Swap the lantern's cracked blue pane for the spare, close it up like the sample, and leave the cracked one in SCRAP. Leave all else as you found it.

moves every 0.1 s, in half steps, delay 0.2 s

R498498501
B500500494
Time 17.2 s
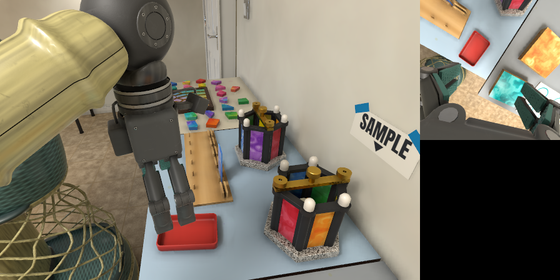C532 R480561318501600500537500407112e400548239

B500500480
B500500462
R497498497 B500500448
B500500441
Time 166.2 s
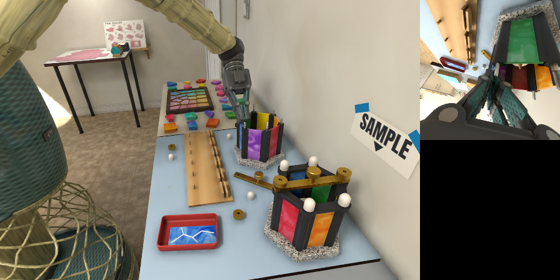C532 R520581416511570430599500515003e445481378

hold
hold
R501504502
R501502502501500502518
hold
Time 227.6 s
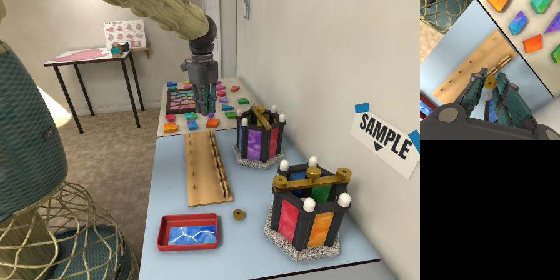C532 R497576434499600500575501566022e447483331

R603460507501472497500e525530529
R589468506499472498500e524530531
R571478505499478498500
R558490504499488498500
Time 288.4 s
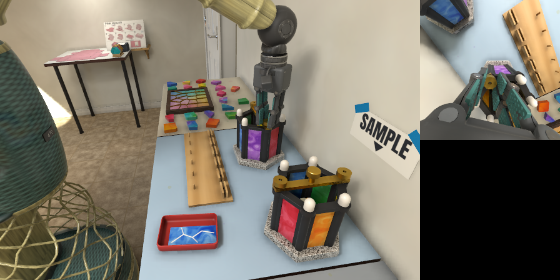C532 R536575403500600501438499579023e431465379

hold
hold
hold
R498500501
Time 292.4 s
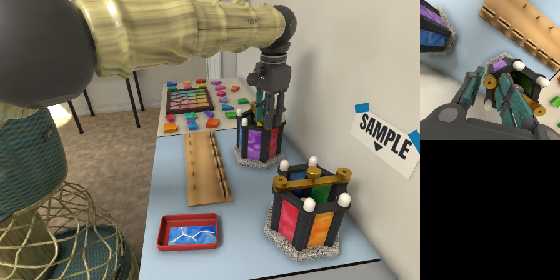C532 R536574403500600500438500579033e457509313

R498500501500500500495
hold
hold
R500500500500544500500e499494503
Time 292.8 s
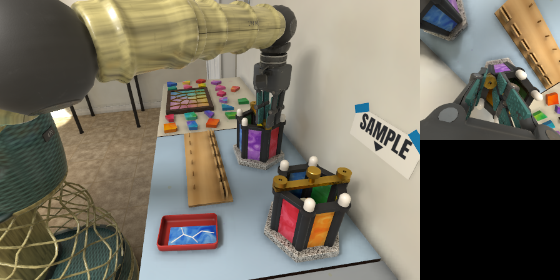C532 R536574403500600500434500575023e457509313

R500500500500590500500e496486506
R498500501500606500500
R499500503497606499500e492474512
R499500503497606499500
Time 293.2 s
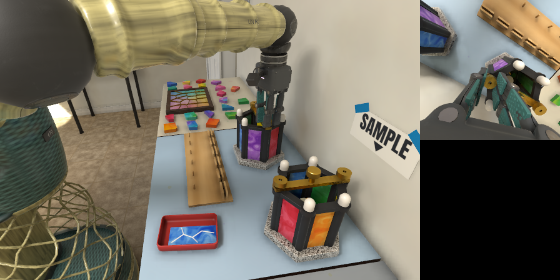C532 R536574402500600501481499598023e456506314

R499500503500606500500
R500502500500606500500e491472515
R500502500497608499500e491476515
R500502500497608499500
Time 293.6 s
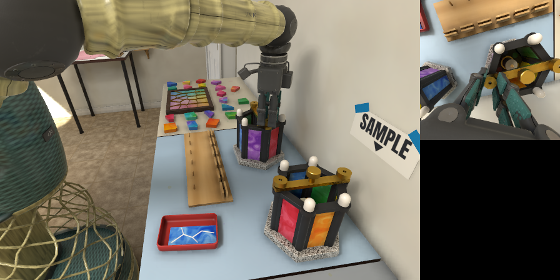C532 R536575403500600501557500582023e454500317

R501502502498606501500
R501502502498606501500e490468522
R501502502497606499500
R501502502497608499500e487468525
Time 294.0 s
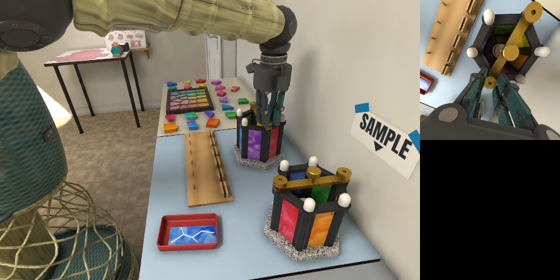C532 R536575403500600500599500516023e451493321

R500502500497610499500
R500502500499612498500
R500502500499612498500e484464535
R501502502497612499500
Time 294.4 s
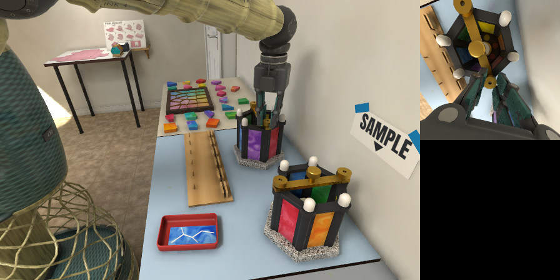C532 R536575403500600501572500430023e448485327

R501502502498612501500e485466541
R501502502497612499500
R500502500497612499500e481466547
R500502500497612499500
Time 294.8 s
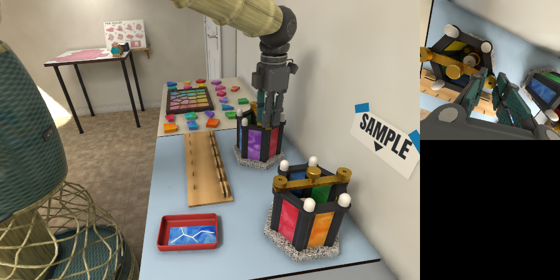C532 R536575403500600500506500400022e445478336

R500502500497612499500
R500502500497612499500e479470559
R501502502497612499500
R500502500498612501500
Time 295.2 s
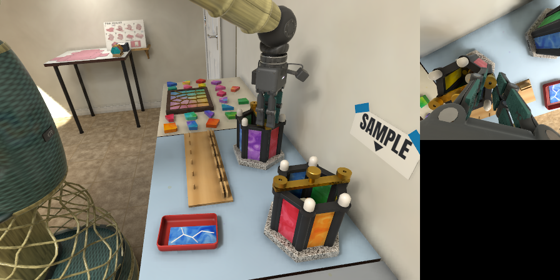C532 R536575403500600500429500429022e440471347

R500502500497612499500e480478567
R500502500497610499490
R500502500499604498500
R500502500499592498500
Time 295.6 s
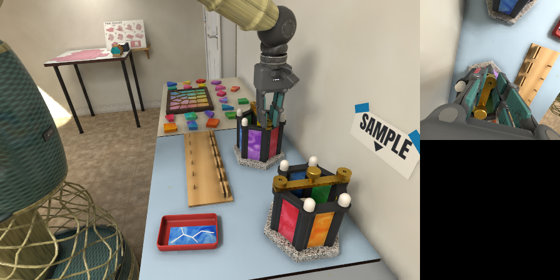C532 R536575403500600500400500505022e436466361

R501502502497578499500e487496551
R501502502498556501500
R500502500500528500500
hold
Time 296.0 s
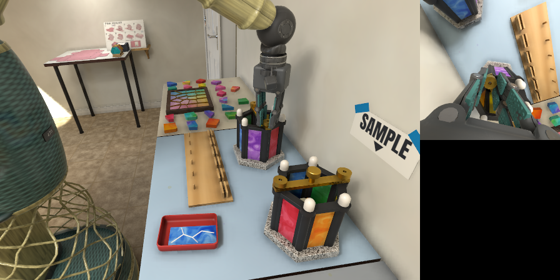C532 R536575403500600500418500558022e433465371

hold
R500502500500524500505
R500500500500544500500
R501500502500534500500
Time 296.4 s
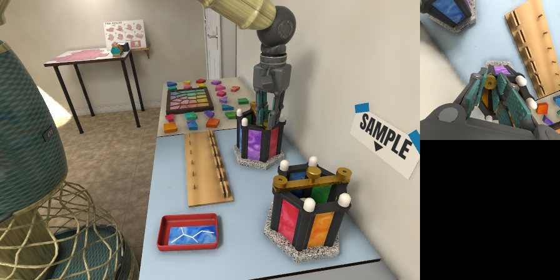C532 R536575403500600500424500565023e432465373

hold
hold
hold
hold
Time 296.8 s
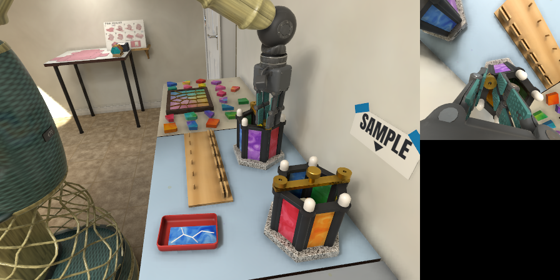C532 R536575403500600500434499575023e432465376

R500500500499502498513
hold
hold
hold
R500500500
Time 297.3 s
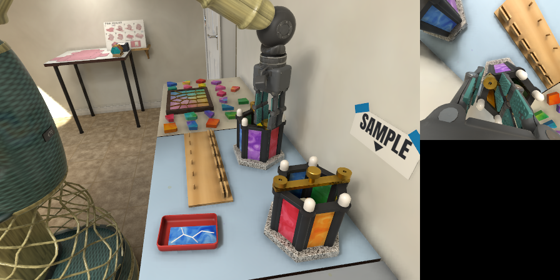C532 R536575403500600500435500576037e431465376

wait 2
R500472500500500500540
R498442501500500500540
R496412500500500500539e475474491
R490400498e469470489
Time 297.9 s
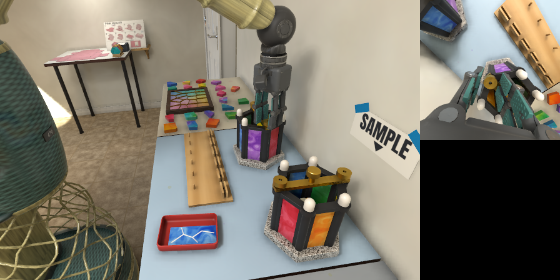C532 R536572403500600500435500576050e429463376

R484398494e462466488
R475404493e460464488
R476418495e466470490
R481440495e474478494
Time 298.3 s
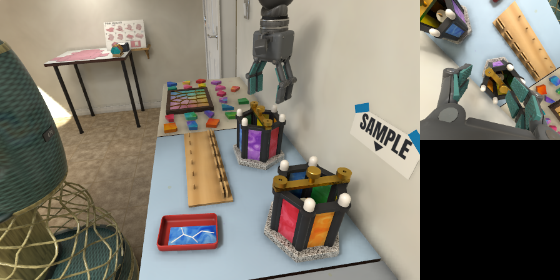C532 R533551402500600500435500576080e421455374

R490472498e488490496
R497492499
hold
hold
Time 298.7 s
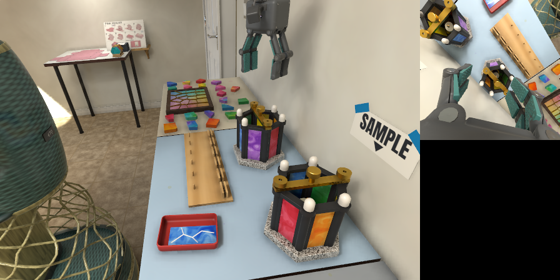C532 R530540401500600500435500576080e417452372

hold
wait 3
R500498500
hold
hold
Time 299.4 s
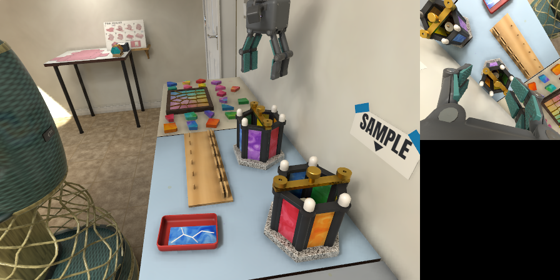C532 R530540401500600500435500576080e417452373

hold
hold
hold
hold
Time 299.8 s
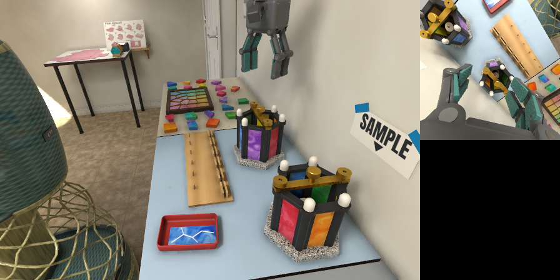C532 R530540401500600500435500576080e417452372

hold
hold
hold
hold
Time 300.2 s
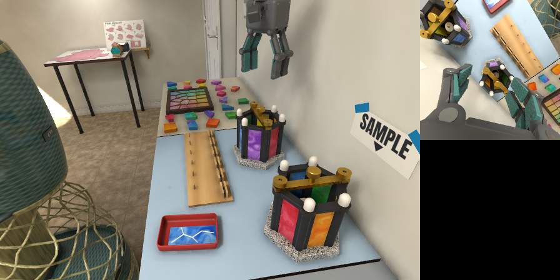C532 R530540401500600500435500576080e417452372

done
